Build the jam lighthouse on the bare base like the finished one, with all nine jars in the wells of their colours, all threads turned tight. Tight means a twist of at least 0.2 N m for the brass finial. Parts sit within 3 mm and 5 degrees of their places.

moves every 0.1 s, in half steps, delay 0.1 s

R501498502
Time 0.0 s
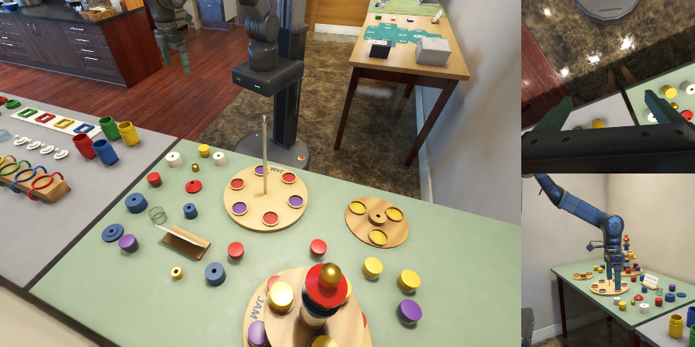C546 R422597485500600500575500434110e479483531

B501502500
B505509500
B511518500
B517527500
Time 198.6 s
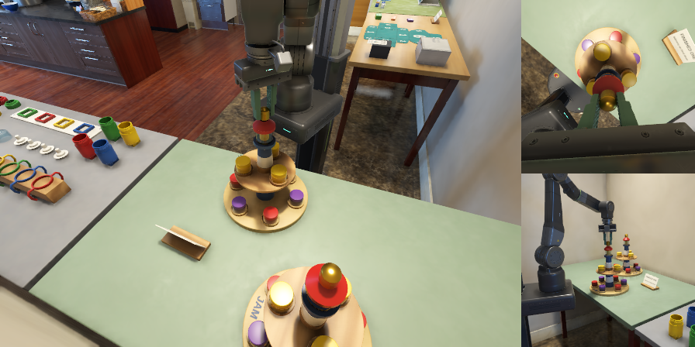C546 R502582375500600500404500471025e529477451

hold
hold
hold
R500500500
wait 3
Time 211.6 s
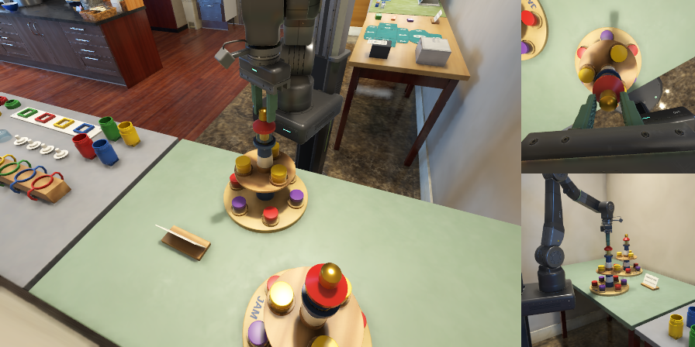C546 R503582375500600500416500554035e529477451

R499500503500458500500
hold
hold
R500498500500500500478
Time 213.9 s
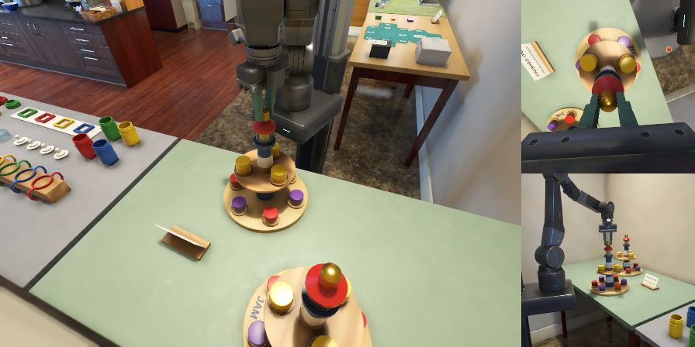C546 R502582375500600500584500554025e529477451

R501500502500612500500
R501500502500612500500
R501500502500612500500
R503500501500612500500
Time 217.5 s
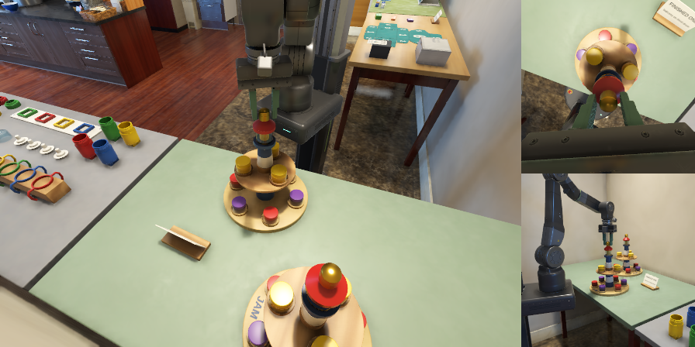C546 R502583375500600500403500474035e529477450

R503500501500398500500
R501500502500390500500
R499500503500388500500
R499498503499388498500
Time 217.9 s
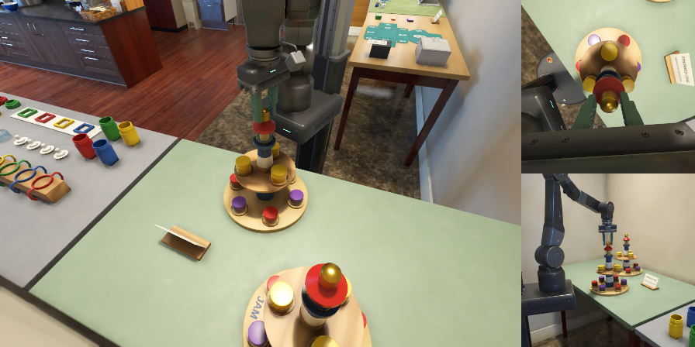C546 R503583375500600500444500417035e529477450

R500498500499388498500
R500500500500388500500
R501500502500388500500
R499500503500388500500
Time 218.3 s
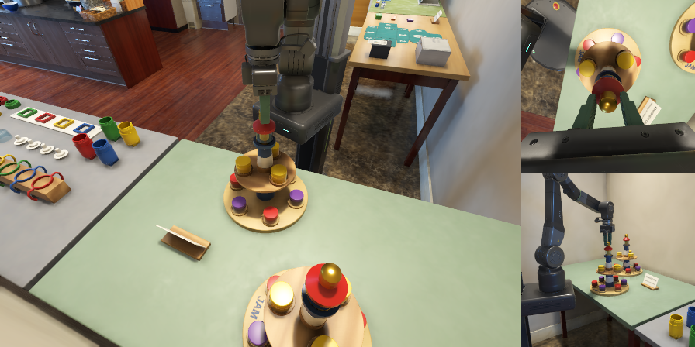C546 R503583375500600500523500403035e529477450

R498498501500388500500
R500500500500388500500
R501500502500388500500
R499500503500388500500
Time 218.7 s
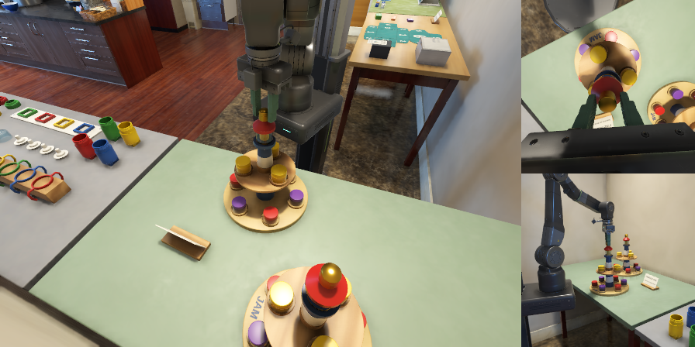C546 R503583375500600500587500451035e529477450

R499498503500388500500
R501498502500388500500
R500498500500388500500
R500500500500388500500
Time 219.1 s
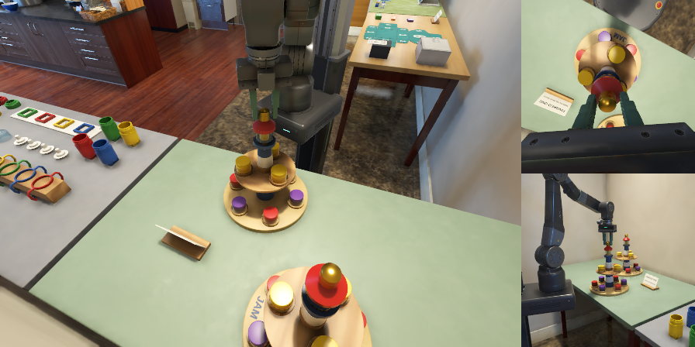C546 R503583375500600500591500541035e529477450

R499500503500388500500
R499500503498388501500
R499498503498388501500
R501498502500388500500
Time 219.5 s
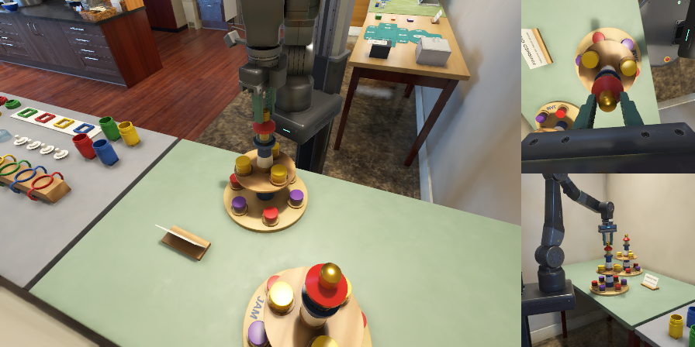C546 R503583375500600500541500591035e529477451

R501500502500388500500
R500500500500388500500
R498500501500388500500
R498500501500388500500
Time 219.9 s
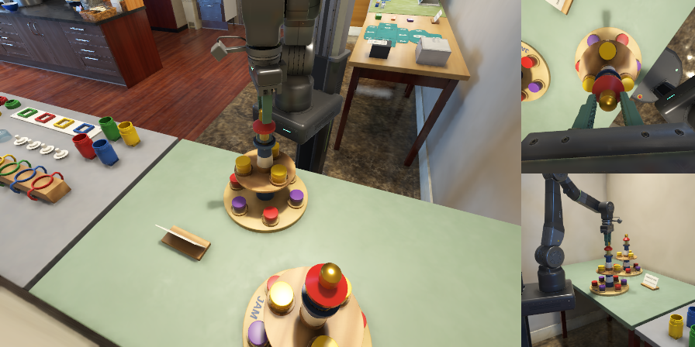C546 R503583375500600500460500592035e529477450

R501498502500388500500
R501498502500388500500
R501498502500418500500
R498500501500462500500
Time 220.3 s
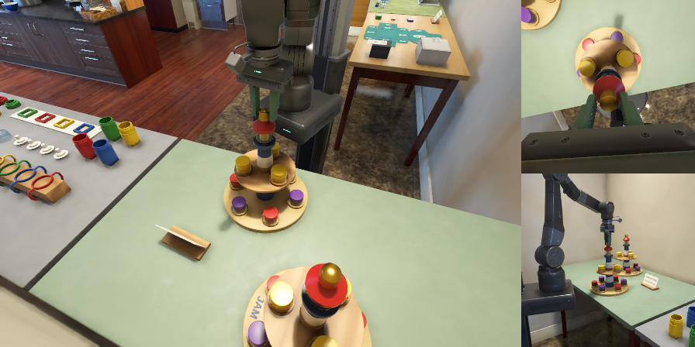C546 R503583375500600500407500538035e529477450

hold
R501500502500500500478
hold
hold
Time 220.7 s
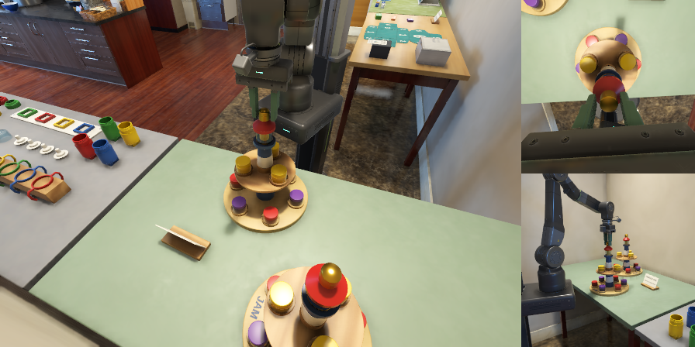C546 R502583375500600500407500536026e529477450

hold
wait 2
R500498500500546500500
R500498500500592500500
R500498500498610501500
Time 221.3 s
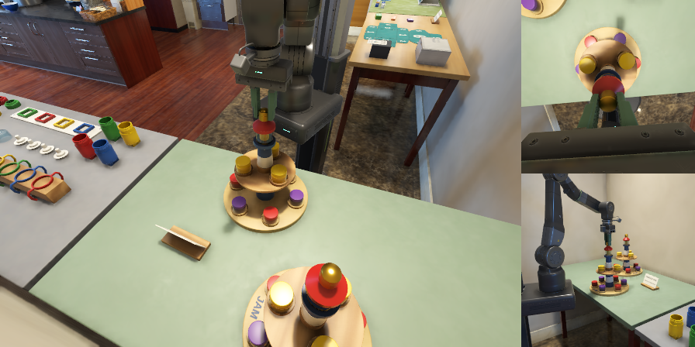C546 R503583375500600500417500556025e529477450

R501498502498612501500
R501498502500612500500
R501498502499612498500
R501498502500612500500
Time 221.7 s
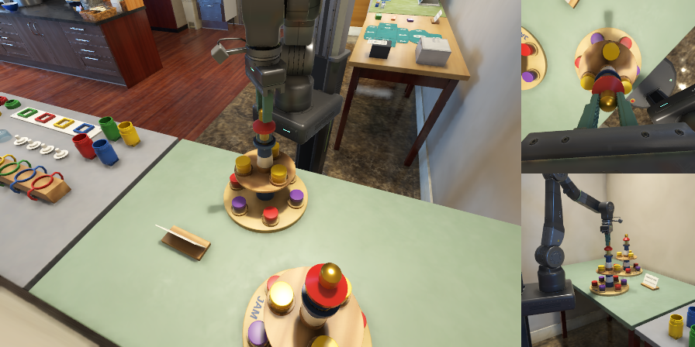C546 R503583375500600500485500599025e529477450

R501498502500612500500
R501498502500612500500
R501498502500612500500
R501498502500612500500
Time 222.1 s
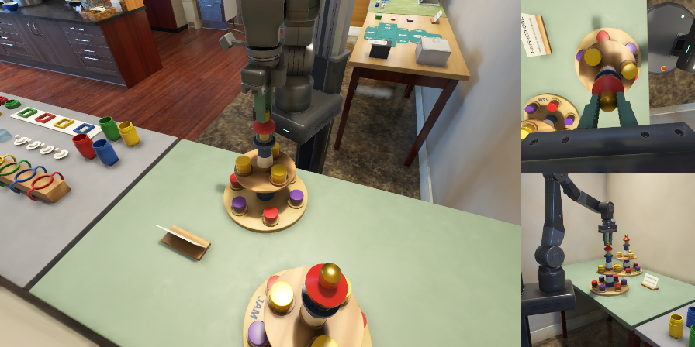C546 R503583375500600500571500571025e529477450

R501498502500612500500
R501498502500612500500
R501498502500612500500
R502498504500612500500
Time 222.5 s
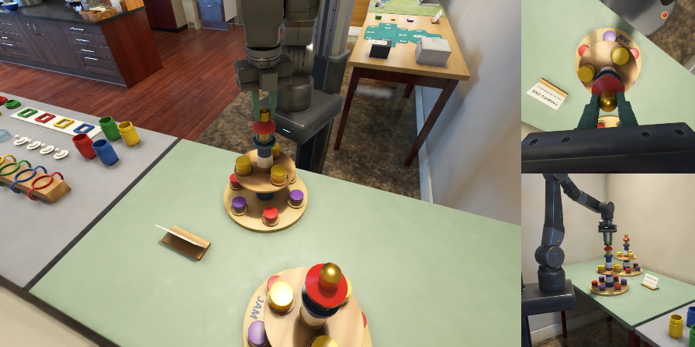C546 R502583375500600500600500506025e529477450

R502498504500612500500
R502498504500612500500
R502498504500612500500
R504498503500612500500
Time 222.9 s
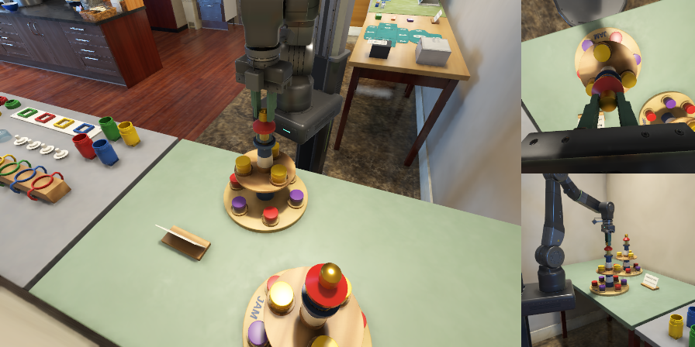C546 R502583375500600500572500431025e529477450

R504498503500612500500
R504498503500612500500
R503498501500612500500
R503498501500612500500
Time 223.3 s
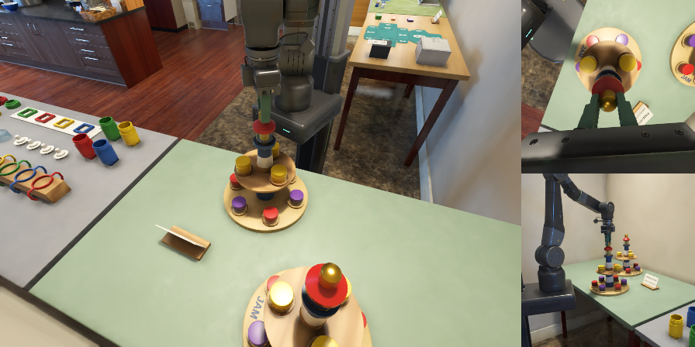C546 R502583375500600500487500401025e529477450

R503498501500612500500
R503498501500612500500
R503498501500612500500
R503498501500612500500
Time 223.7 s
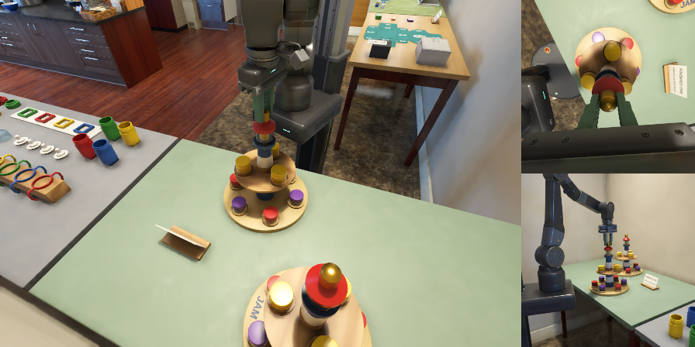C546 R502583375500600500418500442025e529477450

R503498501500606500500
R503498501500566500500
R503498501500524500500
hold
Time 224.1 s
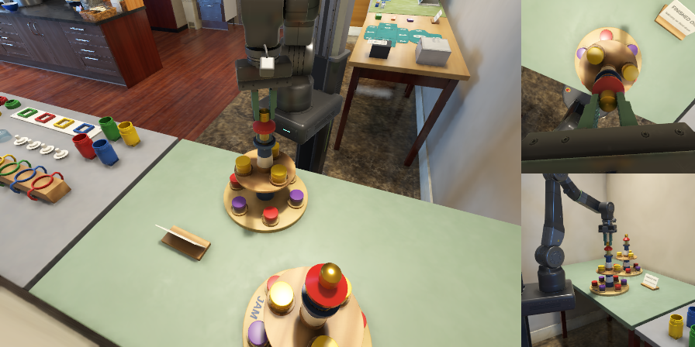C546 R502583375500600500401500489025e529477450

hold
R501500502500500500500
hold
hold
hold
R501500502500500500500
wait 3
R501500502500500500510
hold
